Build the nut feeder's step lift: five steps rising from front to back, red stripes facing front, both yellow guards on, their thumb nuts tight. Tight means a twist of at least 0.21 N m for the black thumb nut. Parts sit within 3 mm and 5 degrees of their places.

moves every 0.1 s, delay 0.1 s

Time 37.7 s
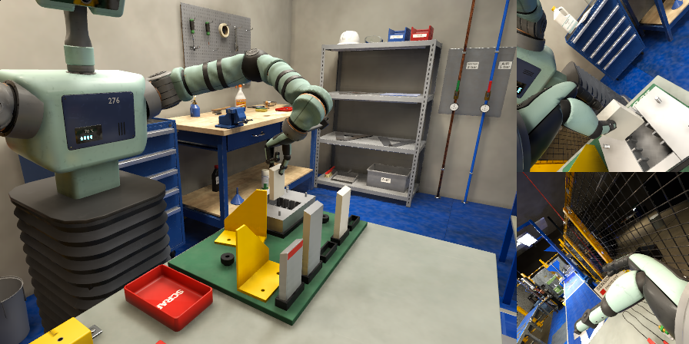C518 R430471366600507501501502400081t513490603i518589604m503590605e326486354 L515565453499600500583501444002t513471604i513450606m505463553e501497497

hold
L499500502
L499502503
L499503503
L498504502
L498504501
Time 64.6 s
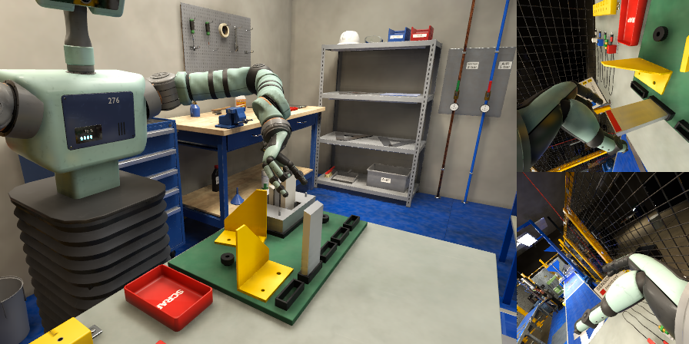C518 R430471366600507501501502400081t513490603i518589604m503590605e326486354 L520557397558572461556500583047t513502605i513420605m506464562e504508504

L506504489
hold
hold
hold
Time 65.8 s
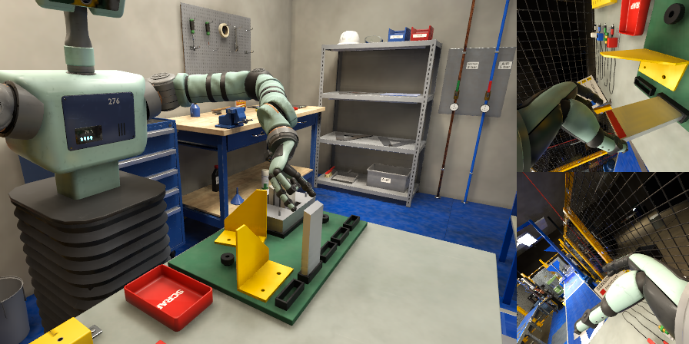C518 R430471366600507501501502400081t513490603i518589604m503590605e326486354 L522559390558571461556500583047t513502605i513420605m506464562e503511497

L508510494
L510512493500501499500
L509511494
L504506497
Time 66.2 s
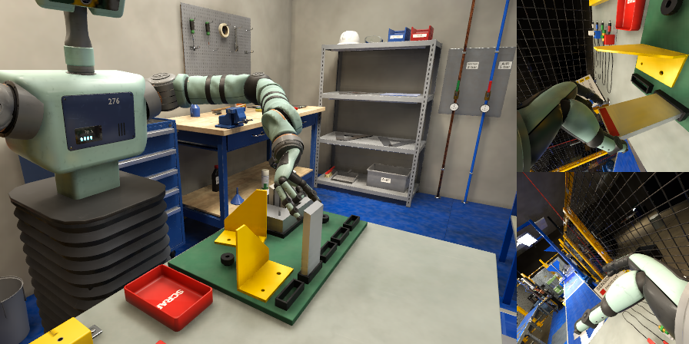C518 R430471366600507501501502400081t513490603i518589604m503590605e326486354 L525563388558571461556500583047t513502605i513420605m506464562e503514493

L501500500
hold
hold
hold
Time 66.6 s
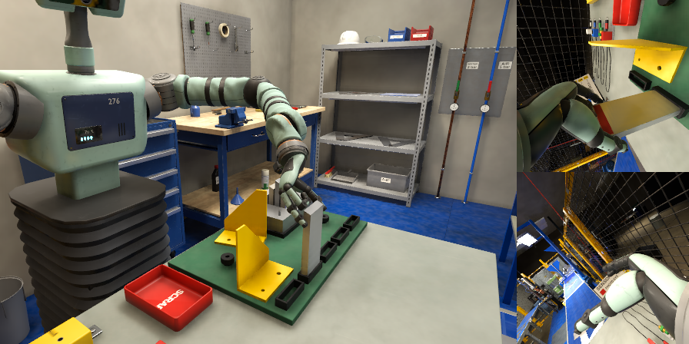C518 R430471366600507501501502400081t513490603i518589604m503590605e326486354 L527565386558571460557500582047t513502605i513420605m506464562e503516492

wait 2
L498498501
hold
L499498502
hold
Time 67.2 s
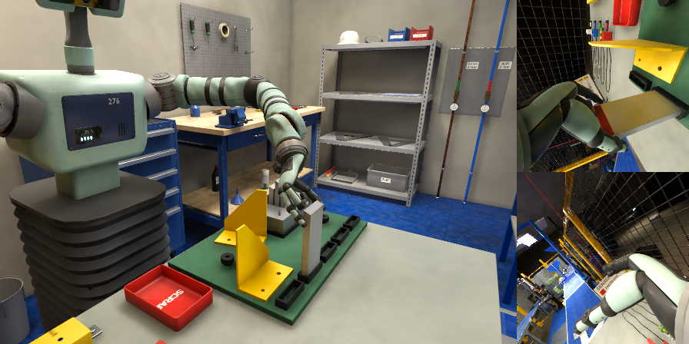C518 R430471366600507501501502400081t513490603i518589604m503590605e326486354 L527565386558571460557500582047t513502605i513420605m506464562e503516492

hold
Lt500495500i500505500
hold
Li500505500
Lt500496500i500505500
Lt500496500i500505500
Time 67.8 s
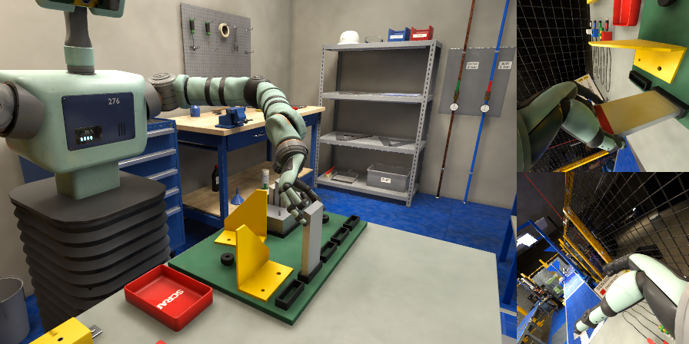C518 R430471366600507501501502400081t513490603i518589604m503590605e326486354 L527565386558571460557500582041t513498605i513424605m506464562e503516492

Lt500496500i500505500
Lt500501500i500501500
Lt501488500i501512500m500500499
Lt501475497i502525496m500500497
Lt502466494i503533493
Lm500500497
Lt503465492i504533491m500500497
L499497501t502466492
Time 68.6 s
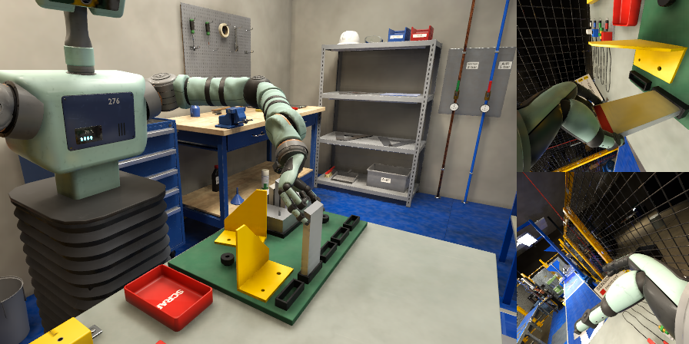C518 R430471366600507501501502400081t513490603i518589604m503590605e326486354 L527565386558571460557500582034t513494605i512430605m506464559e503516492

L499495501m500500497
L499490501
L499482502
L498473508m500500498
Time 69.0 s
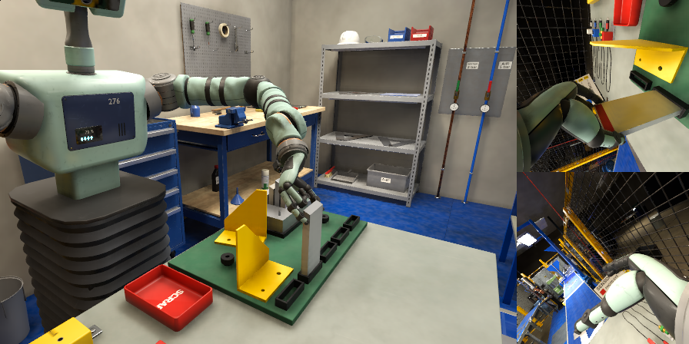C518 R430471366600507501501502400081t513490603i518589604m503590605e326486354 L527565386558571460557500582034t514493605i514430606m506464556e503516492

L496467520
L496470534
L497480548m500499498e501485544
L498487555e498488551
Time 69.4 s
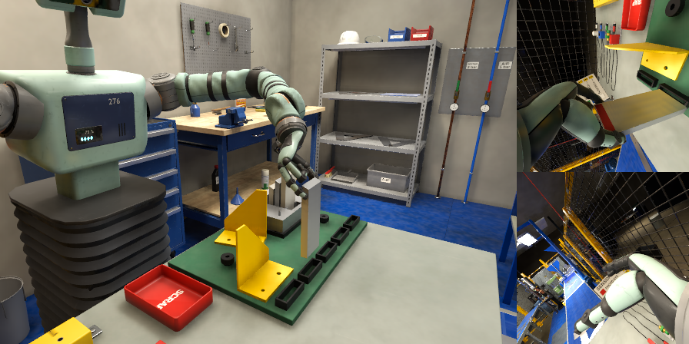C518 R430471366600507502501502400081t513490603i518589604m503590605e326487354 L527554394559571460557500582034t516493605i515430606m506464554e504509501

L498489558500500501500e494491553
L498490558e490493554
L497489558e487494551
L497490555e483495547
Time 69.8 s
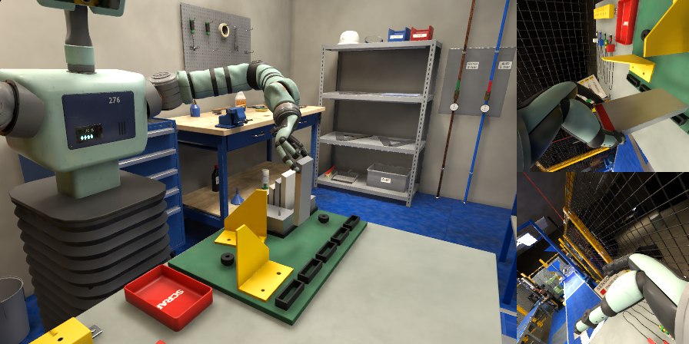C518 R431471366600507502501502400081t513490603i518589604m503590605e325486354 L527549419558571460556500583035t515493605i515430606m506463553e501504525

L497490550
L497494542
L498500531
L498503518
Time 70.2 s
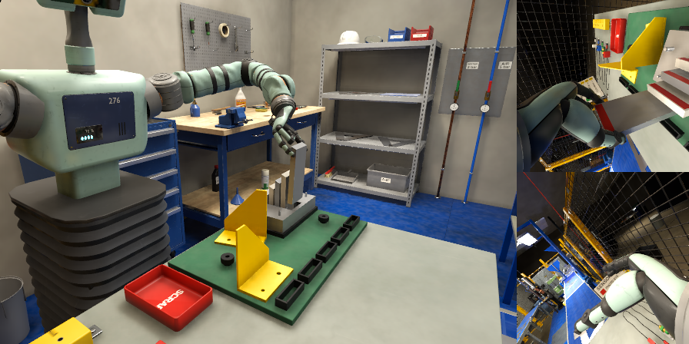C518 R430471367600507502501502400081t513490603i518589604m503590605e326486354 L526547441558571460557500583035t515493605i515430606m506463553e493502545

L499503507
L499500502
L498498501
hold
